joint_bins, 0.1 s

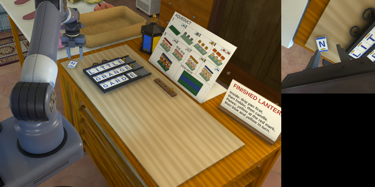R joints -46 66 50 -1 64 4, 481 440 68, 0 -1 -100, 68 -74 1, 51. Torso joints 539. Base. Camera -182 -664 878, 56 53 -64, 72 -69 6

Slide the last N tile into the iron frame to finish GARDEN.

127 131 125 128 129 135 118 128 128 128 128
